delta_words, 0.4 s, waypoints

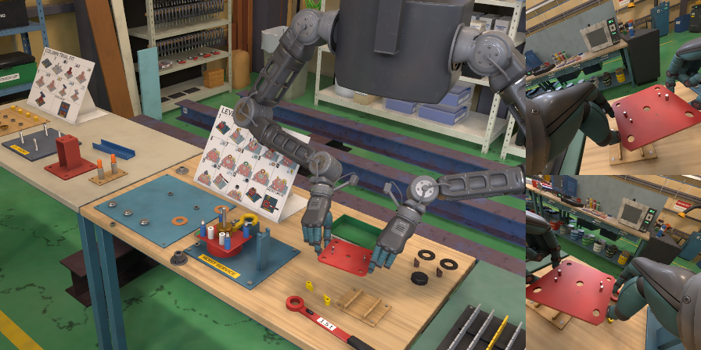R 178 823 1160, 18 95 -24, -53 -12 -84, 17, tips 13 24 125, 15 70 125, 7 43 74, -10 40 66. L 299 821 1091, -29 96 3, 46 11 88, 17, tips 13 -24 124, 15 -70 126, 6 -43 74, -10 -40 66. Base. Camera 947, 1 46 89, 100 -2 0

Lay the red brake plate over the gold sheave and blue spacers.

R left 48 up 34 away 17 tipnear 1 cw 5 tipright 1 close 1t511500500i503498500m500500500r500500500 L left 71 up 35 away 16 tipaway 1 cw 7 tipleft 1 close 1t512500500i502502499m500500499r500500500 B500500500
